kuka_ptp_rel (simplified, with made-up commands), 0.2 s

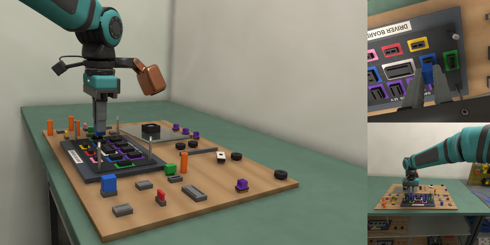R joints -54 -2 111 0 71 36, 389 459 72, 0 0 -100, -31 95 0, 14. Camera 411 -262 256, 24 94 -23, 97 -23 5

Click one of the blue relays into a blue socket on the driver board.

PTP_REL {A1 0.00, A2 0.04, A3 0.15, A4 0.00, A5 -0.19, A6 0.00}
GRIP(6.2)
